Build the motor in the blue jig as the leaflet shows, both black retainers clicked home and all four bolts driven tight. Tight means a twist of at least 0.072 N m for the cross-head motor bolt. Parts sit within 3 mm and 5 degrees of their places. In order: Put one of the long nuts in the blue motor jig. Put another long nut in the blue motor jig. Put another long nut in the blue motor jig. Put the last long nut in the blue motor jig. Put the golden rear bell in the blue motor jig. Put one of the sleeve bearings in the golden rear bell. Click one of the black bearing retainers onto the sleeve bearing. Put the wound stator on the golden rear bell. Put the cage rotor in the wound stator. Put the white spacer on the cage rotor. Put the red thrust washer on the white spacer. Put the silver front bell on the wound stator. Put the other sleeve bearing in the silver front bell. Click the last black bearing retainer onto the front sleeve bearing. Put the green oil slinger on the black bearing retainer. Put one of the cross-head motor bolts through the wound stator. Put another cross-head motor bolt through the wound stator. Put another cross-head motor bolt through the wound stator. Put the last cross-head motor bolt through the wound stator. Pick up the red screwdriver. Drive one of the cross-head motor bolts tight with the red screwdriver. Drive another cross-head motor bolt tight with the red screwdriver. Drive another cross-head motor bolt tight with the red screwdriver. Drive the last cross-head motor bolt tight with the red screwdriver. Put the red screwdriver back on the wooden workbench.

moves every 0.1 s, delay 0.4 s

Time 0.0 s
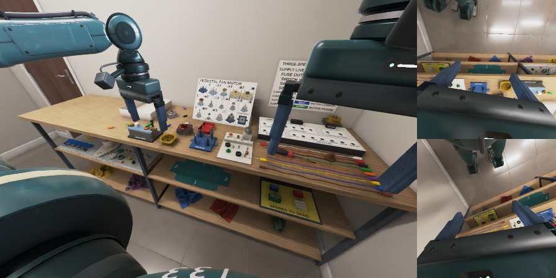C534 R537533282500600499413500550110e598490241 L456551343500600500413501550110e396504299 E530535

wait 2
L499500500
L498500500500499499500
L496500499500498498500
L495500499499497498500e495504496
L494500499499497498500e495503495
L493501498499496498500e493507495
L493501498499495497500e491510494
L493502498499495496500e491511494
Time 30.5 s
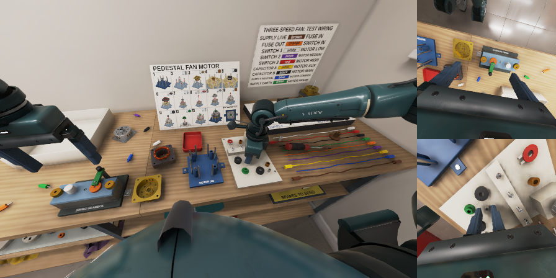C544 R539611333500600500525500597020e604529306 L424563295500600500401500484110e370519244 E490545

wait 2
R500505500500496500500
R500509500500492500492
R500507500500494500500
hold
R501501500500500500495
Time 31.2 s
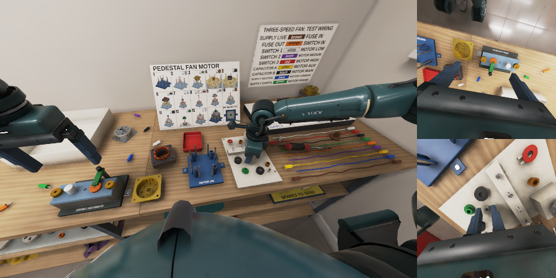C544 R539612333500600500523500597020e604530306 L424563295500600500401500484110e370519244 E490545

hold
R500500500500500500497
hold
hold
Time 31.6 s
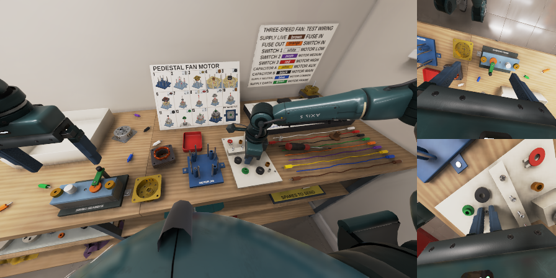C544 R539614333500600500517500598007e604530306 L424563295500600500401500484110e370519244 E490545

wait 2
R499483499500499500500
R495465498500496500500
R484457494500488500500
R473460489499479499500e485477507
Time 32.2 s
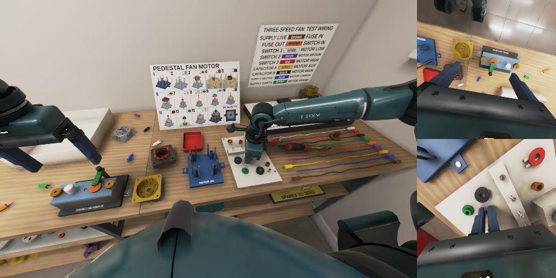C544 R539614333500600500517500598007e604530306 L424563295500600500401500484110e370519244 E490545

R463465486499472499500
R458469484500468500500
R456472483500466500500
R457477484500467500500
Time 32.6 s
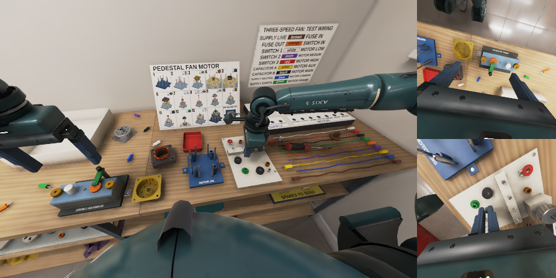C544 R532597330500600500499500600007e601523307 L424563295500600500401500484110e370519244 E490545

R463498487500472500500
R473521490500479500500
R486535495499489500500e483514510
R495537499
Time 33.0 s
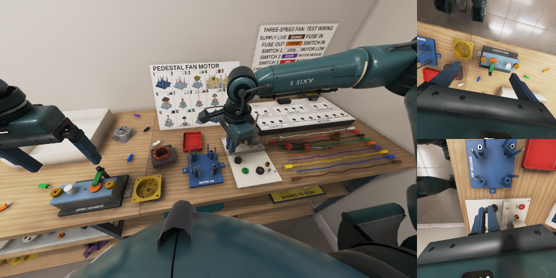C544 R514585323500600500452500588007e587516313 L424563295500600500401500484110e370519244 E490545

R499526500500500501500
R500513500
R501505500
hold
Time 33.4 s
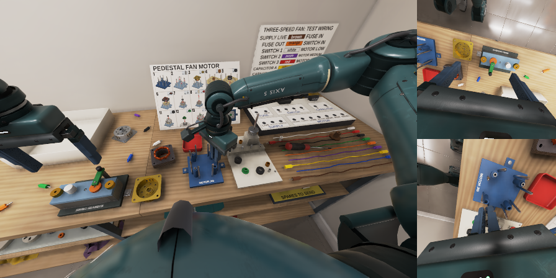C544 R507597321501600500435501576007e578521318 L424563295500600500401500484110e370519244 E490545

hold
hold
hold
R500501500
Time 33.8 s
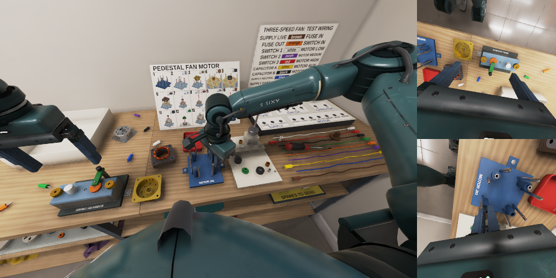C544 R507601321500600500435500576007e579524318 L424563295500600500401500484110e370519244 E490545

R500503499
R499504498
R499504499
R500504500
R500504500
R500504500
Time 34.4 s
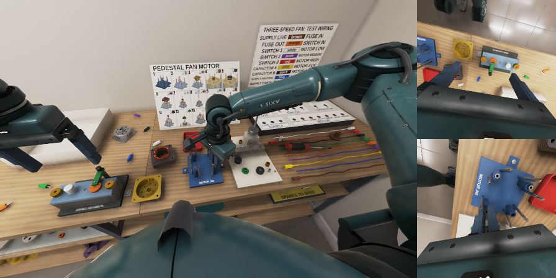C544 R506602320500600500436500576007e578524318 L424563295500600500401500484110e370519244 E490545

R500504500
R500503500
hold
hold
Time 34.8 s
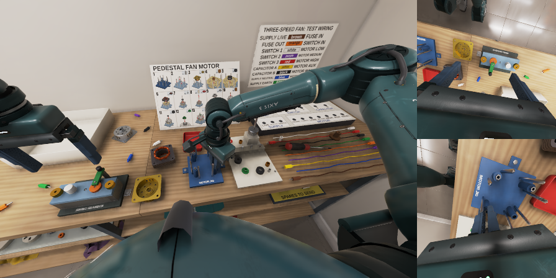C544 R506603320500600500436500576007e578525319 L424563295500600500401500484110e370519244 E490545

R500501500500500500508
R500500500
hold
hold
hold
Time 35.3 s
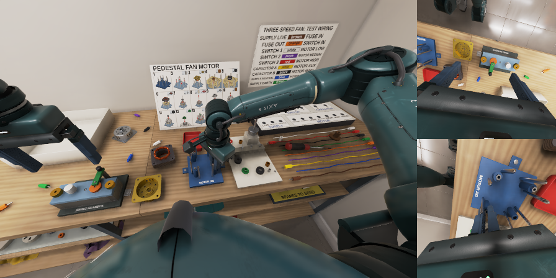C544 R506604320500600500436500576009e578525319 L424563295500600500401500484110e370519244 E490545

hold
R501482500
R503463500500501500500
R511454500500505500500
R520456500500509500500e523477485
